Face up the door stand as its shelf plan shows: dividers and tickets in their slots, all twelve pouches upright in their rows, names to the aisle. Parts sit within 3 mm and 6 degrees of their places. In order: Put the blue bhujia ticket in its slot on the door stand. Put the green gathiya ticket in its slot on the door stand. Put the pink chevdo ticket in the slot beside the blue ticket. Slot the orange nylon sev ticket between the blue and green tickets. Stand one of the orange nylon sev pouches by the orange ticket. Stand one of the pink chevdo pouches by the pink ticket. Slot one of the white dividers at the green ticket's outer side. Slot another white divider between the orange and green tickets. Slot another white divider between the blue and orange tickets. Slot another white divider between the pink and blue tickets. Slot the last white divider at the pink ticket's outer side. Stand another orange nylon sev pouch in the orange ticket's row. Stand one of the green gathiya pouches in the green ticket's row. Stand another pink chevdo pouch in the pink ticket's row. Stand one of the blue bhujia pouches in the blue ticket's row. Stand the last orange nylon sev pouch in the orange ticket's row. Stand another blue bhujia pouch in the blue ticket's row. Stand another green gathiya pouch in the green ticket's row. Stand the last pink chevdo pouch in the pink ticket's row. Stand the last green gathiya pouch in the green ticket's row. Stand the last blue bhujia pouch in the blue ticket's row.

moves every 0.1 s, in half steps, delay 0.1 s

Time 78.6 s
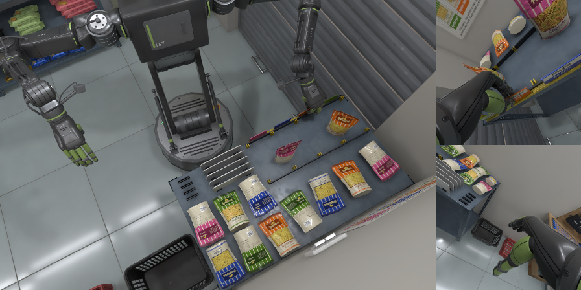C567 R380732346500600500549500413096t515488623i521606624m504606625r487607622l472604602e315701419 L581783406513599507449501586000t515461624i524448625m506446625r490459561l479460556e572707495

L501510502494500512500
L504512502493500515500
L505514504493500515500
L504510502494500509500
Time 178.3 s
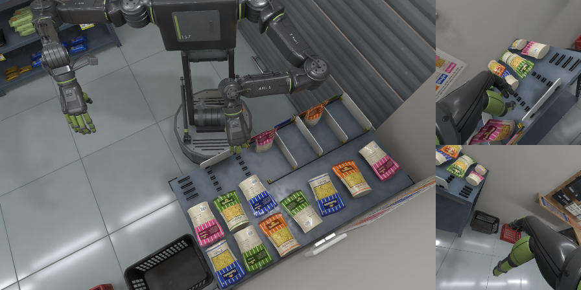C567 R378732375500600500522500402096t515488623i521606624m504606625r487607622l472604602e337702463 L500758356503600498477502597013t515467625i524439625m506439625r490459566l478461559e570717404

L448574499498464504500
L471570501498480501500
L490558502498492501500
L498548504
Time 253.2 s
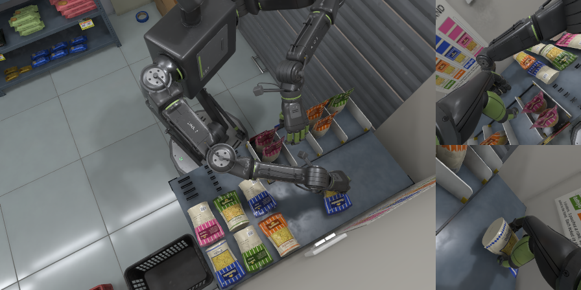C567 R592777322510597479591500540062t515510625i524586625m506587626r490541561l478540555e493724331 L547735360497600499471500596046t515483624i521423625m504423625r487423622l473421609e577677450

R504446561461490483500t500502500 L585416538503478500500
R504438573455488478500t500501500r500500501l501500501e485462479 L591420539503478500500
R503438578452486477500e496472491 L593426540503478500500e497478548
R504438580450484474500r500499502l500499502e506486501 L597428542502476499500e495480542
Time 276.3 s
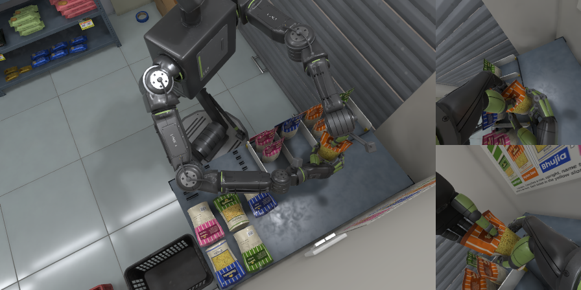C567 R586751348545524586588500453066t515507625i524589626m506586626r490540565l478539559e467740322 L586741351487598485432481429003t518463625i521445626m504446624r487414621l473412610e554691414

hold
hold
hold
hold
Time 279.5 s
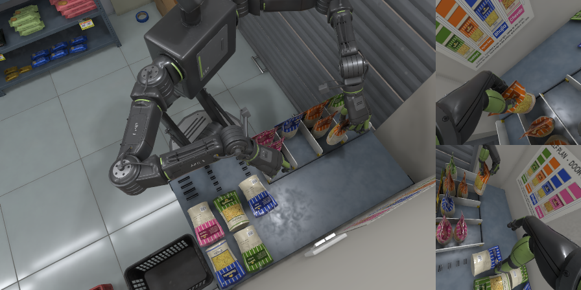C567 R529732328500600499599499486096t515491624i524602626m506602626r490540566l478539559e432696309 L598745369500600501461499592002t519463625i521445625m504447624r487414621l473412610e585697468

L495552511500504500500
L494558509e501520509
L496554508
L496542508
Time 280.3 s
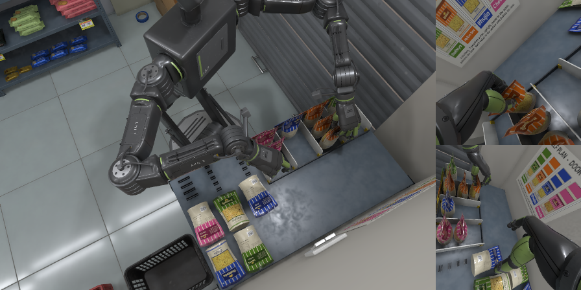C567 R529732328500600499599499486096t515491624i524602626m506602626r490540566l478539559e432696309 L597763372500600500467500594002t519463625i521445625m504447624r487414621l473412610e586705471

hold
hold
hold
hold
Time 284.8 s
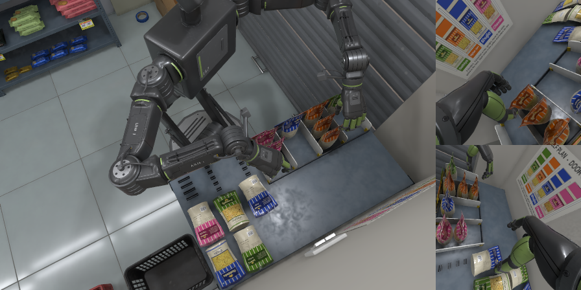C567 R529732328500600499599499486096t515491624i524602626m506602626r490540566l478539559e432696309 L596747376500600500482500598046t515484624i521423625m504423625r487423621l472421609e586699476

L472458593500480500500
L471456598501480502500e481478591
L474462592500482503500e476480585
L478470576500484503500e478492569
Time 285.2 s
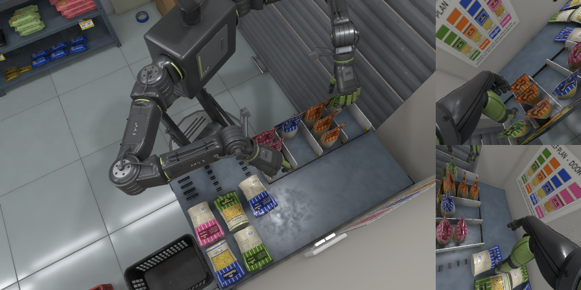C567 R529732328500600499599499486096t515491624i524602626m506602626r490540566l478539559e432696309 L591738395501600500468500595046t515484624i521423625m504423625r487423621l472421609e583695495

L485480555501488502500
L488486535501492502500
L493494517
hold
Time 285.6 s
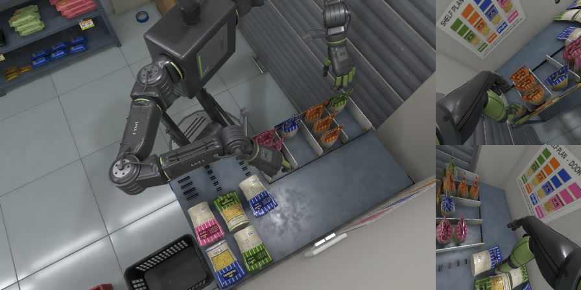C567 R529732328500600499599499486096t515491624i524602626m506602626r490540566l478539559e432696309 L587733408500600499460500591046t515484624i521423625m504423625r487423621l472421609e579694507

L498500501
hold
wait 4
B500499498
B497493488
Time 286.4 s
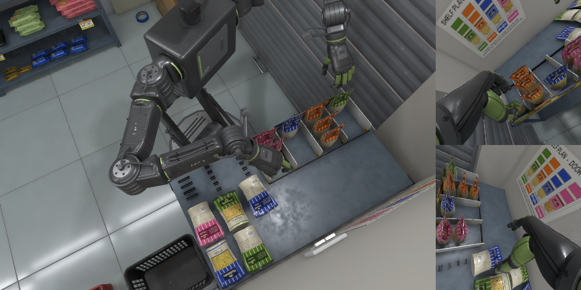C567 R529732328500600499599499486096t515491624i524602626m506602626r490540566l478539559e432696309 L587733408499600500459500591046t515484624i521423625m504423625r487423621l472421609e579694507

L497500500 B493483471
B489474454
L488496494 B487468444
B487468444
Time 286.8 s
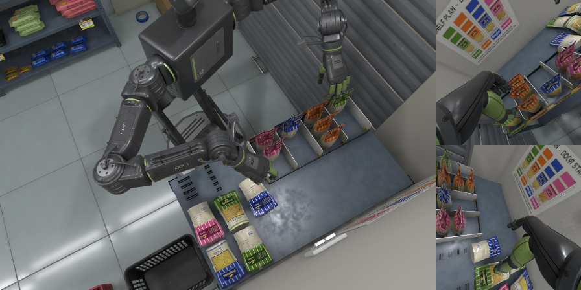C567 R514732321500600499598500478096t515491624i524602626m506602626r490540566l478539559e416696309 L579733396499600499467500594046t515484624i521423625m504423625r487423621l472421609e578694494

B489472452
B493481467
L507502507500500500500 B497492485
hold
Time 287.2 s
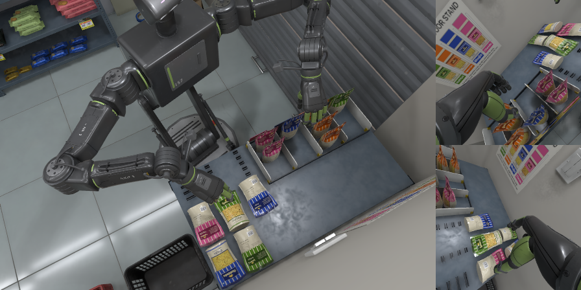C567 R484732307501600499593499464096t515491624i524602626m506602626r490540566l478539559e387696311 L559733372500600500481500598046t515484624i521423625m504423625r487423621l472421609e574694471

hold
R500500503
hold
hold
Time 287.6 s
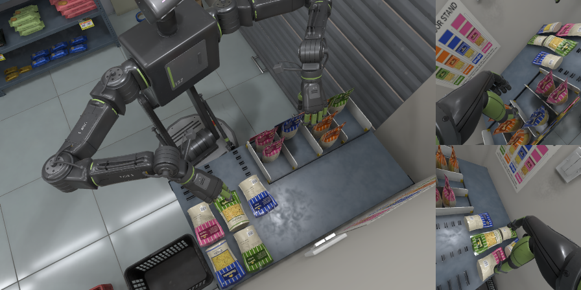C567 R485732308500600499593500464096t515491624i524602626m506602626r490540566l478539559e386696311 L560733373499600500481500598046t515484624i521423625m504423625r487423621l472421609e574694470

hold
hold
R515510507498490501500
R529524514496480501500
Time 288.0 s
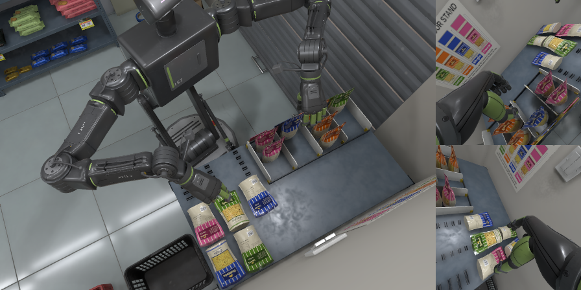C567 R484732308500600499593499464096t515491624i524602626m506602626r490540566l478539559e386696311 L560733372500600500481500598046t515484624i521423625m504423625r487423621l472421609e574694470

R548542520494470502500
R563554524491460501500
R577566529488450501500
R584576534487444499500
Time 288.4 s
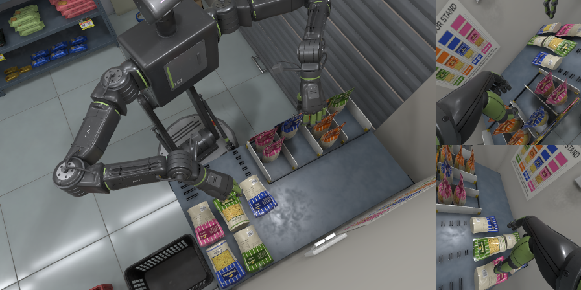C567 R494740311499600495599500485096t515491624i524602626m506602626r490540566l478539559e395699308 L560733372500600500481500598046t515484624i521423625m504423625r487423621l472421609e574694470

R587582534489442498500e586536491
R583584532488444496500e584536498
R569576530489454495500
R553568524492464496500
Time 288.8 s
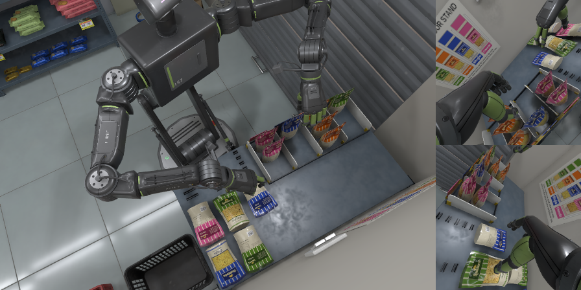C567 R513757318504599487596500527096t515491624i524602626m506602626r490540566l478539559e414706307 L560733372500600500481500598046t515484624i521423625m504423625r487423621l472421609e574694470

R535554515495476496500
R517536507498486497500
R505520504499494498500
hold
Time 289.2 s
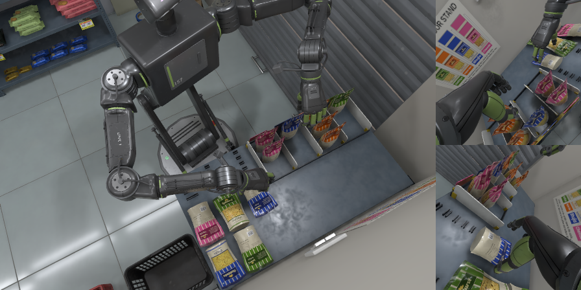C567 R522769321508598484589500546096t515491624i524602626m506602626r490540566l478539559e423713308 L560733372500600500481500598046t515484624i521423625m504423625r487423621l472421609e574693470

R498500501
hold
R498502501
R500516500500494500500
R500532500500490500500
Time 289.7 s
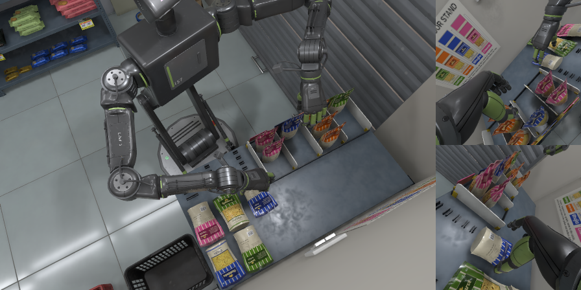C567 R523770322509598484589500546096t515491624i524602626m506602626r490540566l478539559e424714308 L560733372500600500481500598046t515484624i521423625m504423625r487423621l472421609e574693471

R500538500500488500500
R501540502500490500500
R501544502
R498548501500498500500
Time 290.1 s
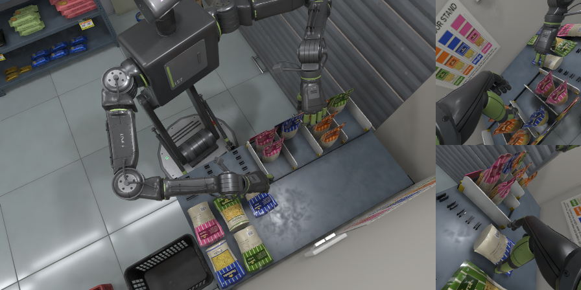C567 R523778321510598485585500553096t515491624i524602626m506602626r490540566l478539559e425719309 L560733372500600500481500598046t515484624i521423625m504423625r487423621l472421609e574693470

R497544502
R498534501
R498520501
hold
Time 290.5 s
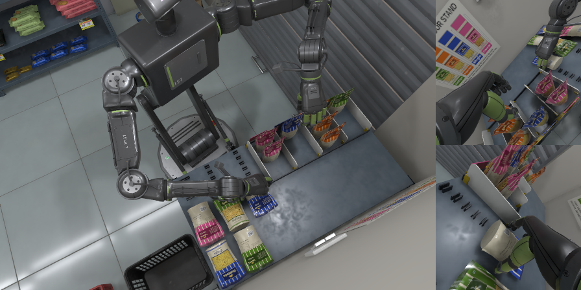C567 R523787321510598485584500554096t515491624i524602626m506602626r490540566l478539559e426724311 L560733372500600500481500598046t515484624i521423625m504423625r487423621l472421609e574693470

hold
Rm500501499
hold
hold
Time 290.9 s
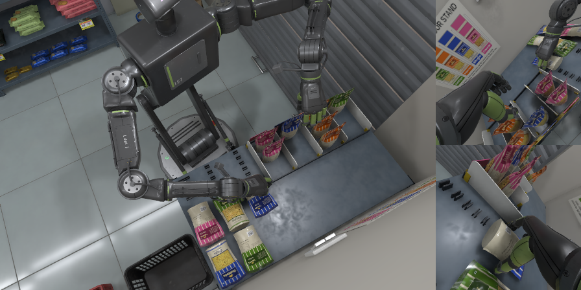C567 R523788321510598485584500554096t515491624i524602626m506602626r490540566l478539559e426724311 L560733372500600500481500598046t515484624i521423625m504423625r487423621l472421609e574693470

Rt500507501i500497500m500494500
Rt500514501i500490500m500488500
Rt500513500i500490499m500487500
Rt500509499i500491499m500495500
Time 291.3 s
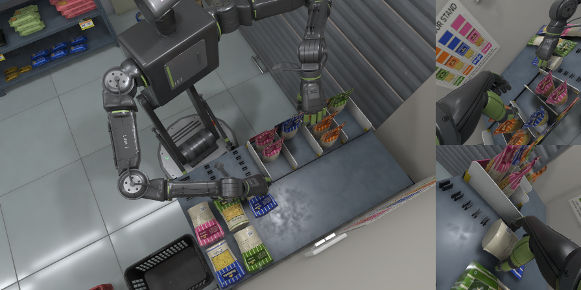C567 R523788321510598485584500554082t515499625i524596626m506595625r490540566l478539559e426724311 L560733372500600500481500598046t515484624i521423625m504423625r487423621l472421609e574693470

Rt500504500i500496500m500496500
Rt500503500
R498496501t500506500i500498500m500496500r500501498l501500499 L496496501500502500500
R498480501r500500497l501500498 L490484500497508500500
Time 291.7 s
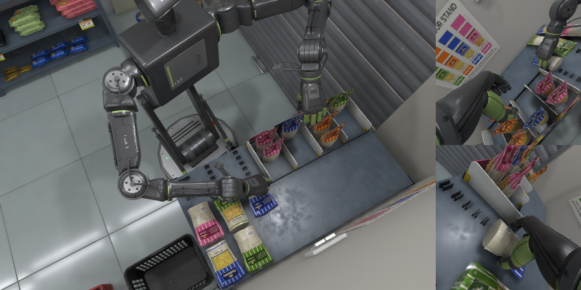C567 R523788321510598485584500554068t515506624i524589626m506588625r490540566l478539559e426724311 L560733372500600500481500598046t515484624i521423625m504423625r487423621l472421609e574693471

R498464501i500498500r500500497l500500497e495476493 L483470497494516499500
R498448501t500504500i500498500m500497500r500500497e494468492 L478464496492524499500
R498438501499498498500t500502500e494468492 L472464495491530497500
R498420504498496497500e491464491 L468464493489534498500
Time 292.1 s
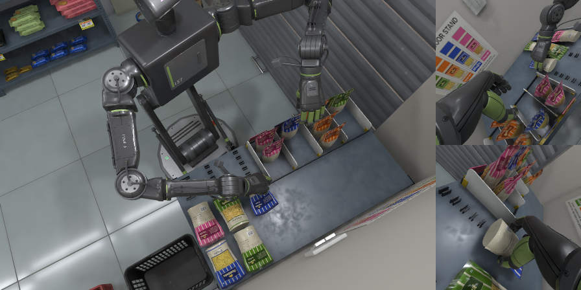C567 R523781322510598485584500554062t515510624i524587625m506586625r490540563l479539556e426720310 L557728372500600497492503600046t515484624i521423625m504423625r487423621l472421609e574692471

R495404511495490496500r500500501l501500501e489454491 L465464492488536501500
R491392518486478490500 L463462492487538502500
R488388528480468485500t500501500r500500502 L463464492487540502500
R485404535476460480500l500500501 L463464492488540504500
